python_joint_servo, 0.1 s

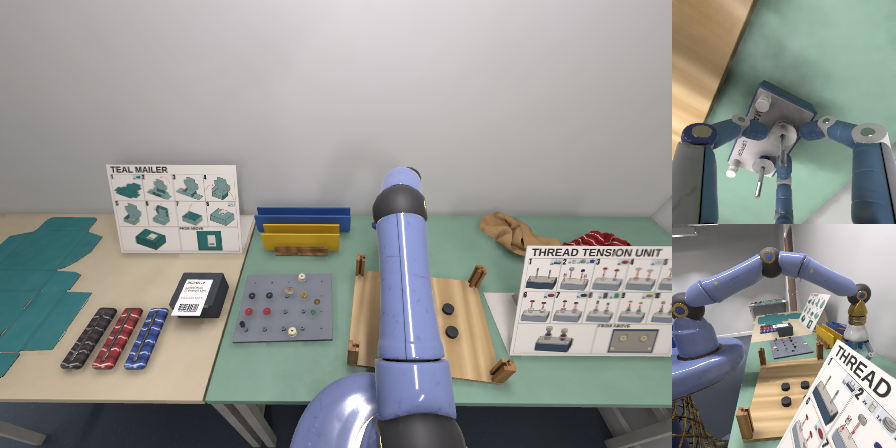R joints 17 63 -20 60 20 60 -15, 600 -275 55, -1 0 -100, 93 -37 -1, 38, tips 0 -27 132, 23 14 133, -23 13 133. Torso joints 580. Base. Camera 18 125 789, 69 -22 -69, -31 -95 0
arm.servo_j([0.297, 1.107, -0.350, 1.049, 0.352, 1.046, -0.262])
arm.gripper.move(0.038)
arm.move_thumb(0.000, -0.027, 0.132)
arm.move_index(0.023, 0.014, 0.133)
arm.move_middle(-0.023, 0.013, 0.133)
torso.move(0.580)
base.move(0.000, 0.000, 0.000)

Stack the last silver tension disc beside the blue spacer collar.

arm.servo_j([0.280, 1.066, -0.379, 1.052, 0.363, 1.091, -0.265])
arm.gripper.move(0.037)
arm.move_thumb(0.000, -0.028, 0.132)
arm.move_middle(-0.023, 0.014, 0.133)
torso.move(0.579)
